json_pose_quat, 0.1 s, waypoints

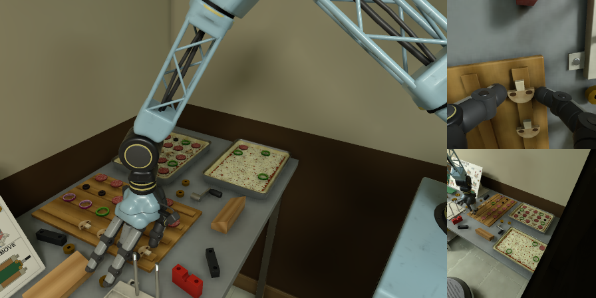R 660 190 916, 1 2 -100, -3 100 2, 34, tips 0 -31 176, 30 125 157, 0 27 178, -30 125 156. Camera 175 573 1515, 51 -72 -46, -79 -61 8
{"arm": {"position": [0.660, 0.190, 0.916], "rotation": [0.003, -0.016, 1.000, 0.012], "gripper": 0.034, "thumb": [0.000, -0.031, 0.176], "index": [0.030, 0.125, 0.157], "middle": [0.000, 0.027, 0.178], "ring": [-0.030, 0.125, 0.156]}}

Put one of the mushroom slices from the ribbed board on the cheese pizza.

{"arm": {"position": [0.660, 0.191, 0.916], "gripper": 0.017, "thumb": [0.000, -0.028, 0.176], "index": [0.030, 0.121, 0.160], "middle": [0.000, 0.023, 0.178], "ring": [-0.030, 0.122, 0.160]}}
